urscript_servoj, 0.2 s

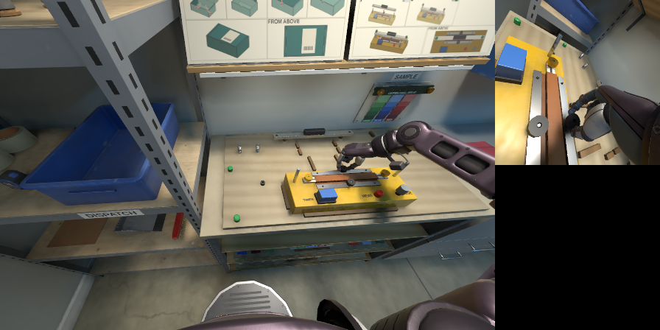R joints 79 77 -87 85 117 -57 -53, 478 -371 105, 0 0 -100, 64 77 0, 6, tips 3 26 104, 23 51 106, 6 38 58, -9 35 52, -18 34 47. Torso joints 688. Base. Camera 129 -9 546, 66 -4 -75, -7 -100 0
servoj([1.3825, 1.3461, -1.5236, 1.4790, 2.0465, -0.9863, -0.9323])
rq_move(236)
set_thumb([0.003, 0.026, 0.104])
set_index([0.023, 0.051, 0.106])
set_middle([0.006, 0.038, 0.058])
set_ring([-0.009, 0.035, 0.052])
set_little([-0.018, 0.034, 0.047])
set_torso([0.688])
set_base([0.000, 0.000, 0.0000])

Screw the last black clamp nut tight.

rq_move(255)
set_thumb([0.014, 0.035, 0.101])
set_index([0.016, 0.042, 0.102])
set_little([-0.018, 0.034, 0.048])
set_base([0.000, 0.000, -0.0001])
